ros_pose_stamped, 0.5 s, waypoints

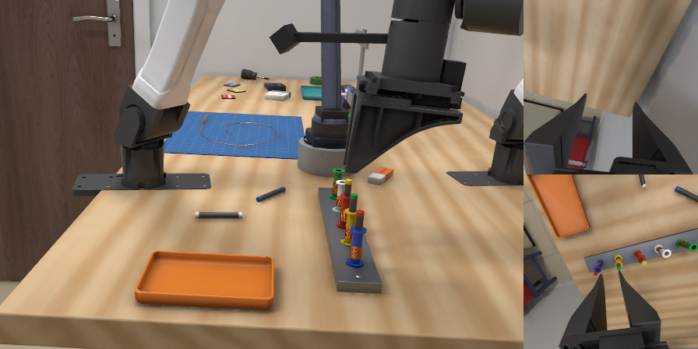R 317 -67 116, 3 -7 -100, -97 25 -5, 25. L 400 296 125, 1 -3 -100, 8 100 -2, 75. Camera 842 -249 281, -93 15 -32, 15 99 4
right_pose: {position: {x: 0.3171, y: -0.0674, z: 0.1163}, orientation: {x: 0.613, y: -0.789, z: 0.039, w: 0.009}}
right_gripper: {position: 0.0254}
left_pose: {position: {x: 0.3998, y: 0.2960, z: 0.1246}, orientation: {x: 0.042, y: 0.999, z: -0.013, w: 0.004}}
left_gripper: {position: 0.0750}

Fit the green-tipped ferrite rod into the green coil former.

right_pose: {position: {x: 0.3069, y: -0.0602, z: 0.0639}, orientation: {x: 0.602, y: -0.798, z: -0.001, w: 0.002}}
left_pose: {position: {x: 0.3999, y: 0.2959, z: 0.1246}, orientation: {x: 0.042, y: 0.999, z: -0.013, w: 0.004}}
